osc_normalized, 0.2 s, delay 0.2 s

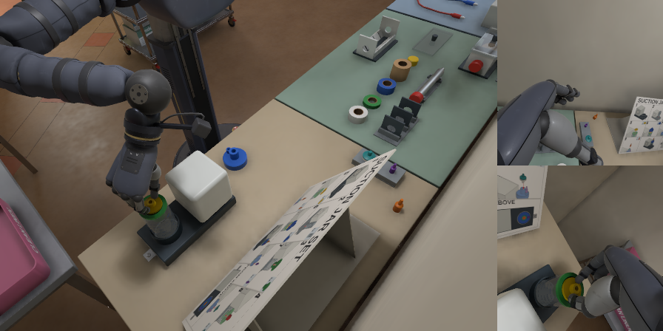R 417 -529 159, -16 -4 -99, 34 -94 -1, 11, tips 14 28 125, 15 62 126, 7 45 62, -10 42 56, -22 42 51. L 606 97 376, 4 -81 -59, -100 -8 4, 96, tips 15 12 123, 21 -106 124, 4 -106 125, -13 -107 122, -28 -104 102. Camera 808 -628 683, -44 43 -79, 77 63 -9

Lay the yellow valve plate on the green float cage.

[0.000, 0.000, 0.000, 0.000, 0.000, 0.000, 0.65, 0.000, -0.081, 0.012, -0.007, 0.092, 0.012, -0.003, -0.005, 0.041, 0.000, -0.011, 0.039, -0.004, -0.005, 0.024, 0.000, 0.000, 0.000, 0.000, 0.000, 0.000, -1.00, 0.000, 0.000, 0.000, 0.000, 0.000, 0.000, 0.000, 0.000, 0.000, 0.000, 0.000, 0.000, 0.000, 0.000, 0.000]
